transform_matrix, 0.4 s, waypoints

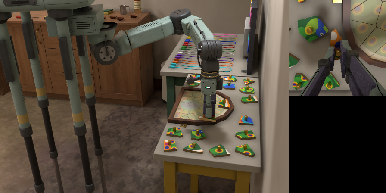R 639 -270 74, 1 0 -100, 28 96 0, 10. Base. Camera 447 -1404 707, -4 90 -44, 100 2 -5
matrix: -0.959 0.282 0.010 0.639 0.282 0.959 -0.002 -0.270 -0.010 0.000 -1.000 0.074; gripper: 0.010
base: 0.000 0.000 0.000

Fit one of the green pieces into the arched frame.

matrix: -0.975 -0.224 0.001 0.588 -0.224 0.975 0.003 -0.222 -0.001 0.002 -1.000 0.073; gripper: 0.000
